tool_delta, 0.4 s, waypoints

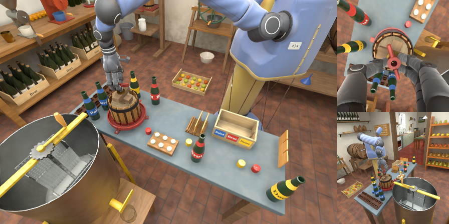R -251 546 669, 3 100 -3, -11 -3 -99, 21, tips 0 -22 176, 15 21 178, -15 22 177. Base. Camera 824, 1 75 66, 100 -1 0

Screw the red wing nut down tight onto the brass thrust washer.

R502500500497498578485t500513495i500491497m500490497 B500500500
